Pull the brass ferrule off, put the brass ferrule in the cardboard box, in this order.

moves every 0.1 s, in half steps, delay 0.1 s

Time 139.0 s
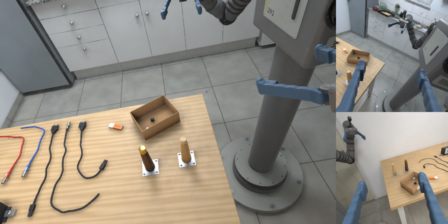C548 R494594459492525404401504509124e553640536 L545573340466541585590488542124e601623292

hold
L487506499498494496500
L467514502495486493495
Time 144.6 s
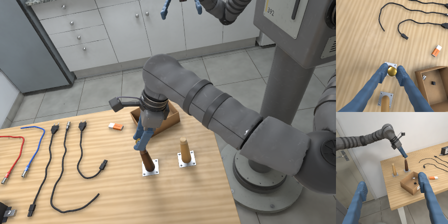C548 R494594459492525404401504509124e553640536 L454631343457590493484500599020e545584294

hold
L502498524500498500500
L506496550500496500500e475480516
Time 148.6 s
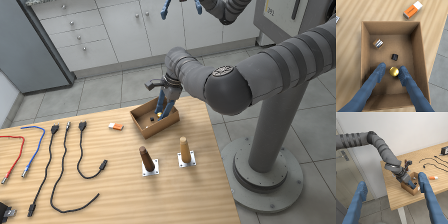C548 R494594459492525404401504509124e553640536 L462668399458590486468500595032e515579334

L502482501
L502458501
L508424502
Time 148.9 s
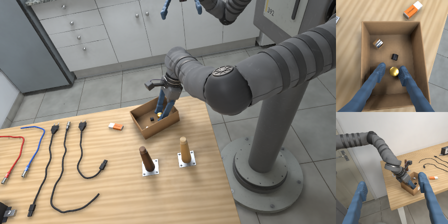C548 R494594459492525404401504509124e553640536 L462668399459590486468500595033e515579334

L516398505500500500540
L531384511500500500540
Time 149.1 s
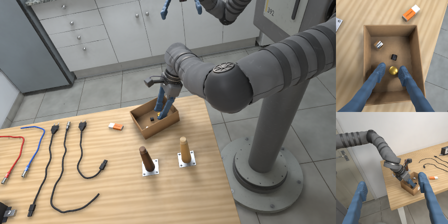C548 R494594459492525404401504509124e553640536 L463663399458590486468500595033e515575334

L542384515498500499540
L550400517499500497540
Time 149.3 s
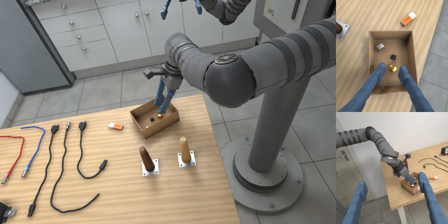C548 R494594459492525404401504509124e553640536 L465651400458590487468499595036e516566332

L548422516499500497540
L535452511499500497540
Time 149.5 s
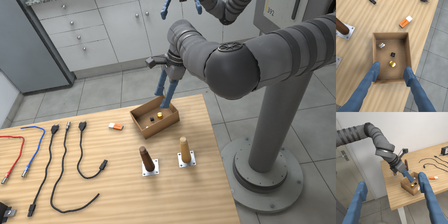C548 R494594459492525404401504509124e553640536 L468644401458590487469500595071e516563332

L519476506500500500540
L507492504500500500540
